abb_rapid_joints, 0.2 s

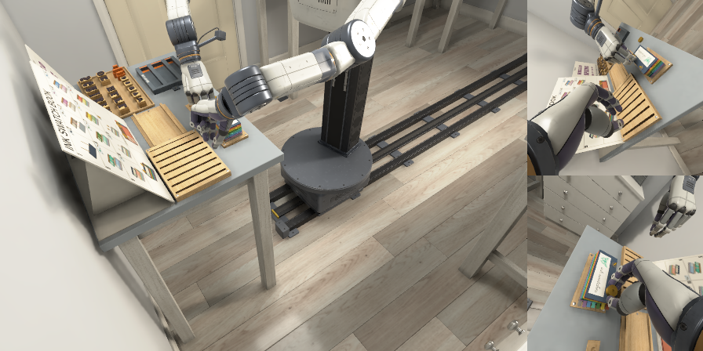R joints 84 29 -92 85 92 -49 -11, 602 -19 868, 0 0 -100, 43 90 0, 18, tips 14 31 124, 24 64 125, 6 63 125, -10 41 61, -21 40 55. L joints 79 15 -36 28 85 -91 -101, 731 168 938, 27 -17 -95, 23 97 -11, 13, tips 15 -33 125, 24 -60 125, 7 -61 126, -10 -40 66, -21 -39 60. Torso joints 622. Base. Camera 1077 716 1467, -46 -51 -72, -69 72 -6
T_ROB_R: MoveAbsJ [84.2,29.0,-91.5,84.8,91.6,-48.7,-10.9], vmax, fine, tool0;
T_ROB_R: g_MoveTo 18.0;
T_ROB_R: Set_thumb [13.7,30.6,123.6];
T_ROB_R: Set_index [24.0,64.2,125.0];
T_ROB_R: Set_middle [6.4,62.9,125.1];
T_ROB_R: Set_ring [-9.7,40.7,60.6];
T_ROB_R: Set_little [-21.3,40.1,54.6];
T_ROB_L: MoveAbsJ [78.6,14.8,-36.5,27.7,84.9,-91.1,-101.4], vmax, fine, tool0;
T_ROB_L: g_MoveTo 13.2;
T_ROB_L: Set_thumb [14.7,-32.7,124.7];
T_ROB_L: Set_index [24.1,-60.5,125.1];
T_ROB_L: Set_middle [6.5,-61.2,125.6];
T_ROB_L: Set_ring [-9.7,-39.8,66.2];
T_ROB_L: Set_little [-21.2,-38.7,59.9];
Set_torso [622.2];
Set_base [0.0,0.0,0.0];

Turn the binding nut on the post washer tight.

T_ROB_R: MoveAbsJ [85.4,29.4,-93.8,92.1,70.8,-49.6,24.9], vmax, fine, tool0;
T_ROB_R: g_MoveTo 3.0;
T_ROB_R: Set_thumb [16.0,35.2,122.9];
T_ROB_R: Set_index [23.7,62.2,124.7];
T_ROB_R: Set_middle [6.3,61.4,124.7];
T_ROB_R: Set_ring [-9.7,41.4,59.9];
T_ROB_R: Set_little [-21.3,40.6,53.1];
T_ROB_L: MoveAbsJ [78.6,14.8,-36.5,27.6,84.9,-91.0,-101.5], vmax, fine, tool0;
T_ROB_L: g_MoveTo 13.6;
T_ROB_L: Set_thumb [14.7,-32.5,124.7];
T_ROB_L: Set_ring [-9.7,-39.8,66.3];
T_ROB_L: Set_little [-21.0,-38.7,59.9];
Set_base [-0.2,0.0,0.0];
